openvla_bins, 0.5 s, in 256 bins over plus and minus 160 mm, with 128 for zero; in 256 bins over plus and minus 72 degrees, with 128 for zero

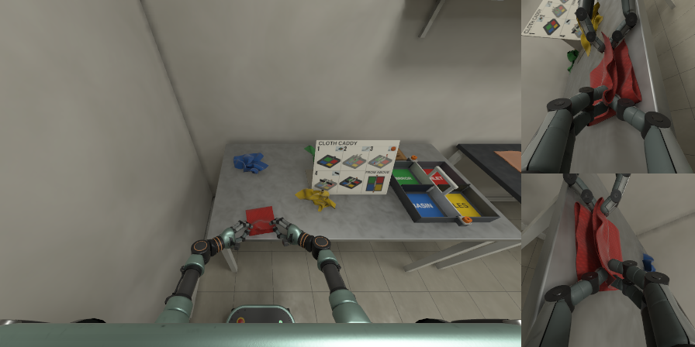R 61 243 821, -73 -20 65, 0 -96 -29, 0, tips 0 -8 145, 12 8 146, -12 7 146. L -55 255 812, 73 -20 65, 0 96 29, 0, tips 0 8 145, 12 -7 146, -12 -7 146. Base. Head 0 49. Camera 1610, 0 -66 -75

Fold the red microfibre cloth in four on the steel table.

128 128 126 124 128 128 24 128 116 131 128 138 130 128 138 130 128 128 126 124 128 128 24 128 139 130 128 118 130 128 119 129 128 128 128 128 128
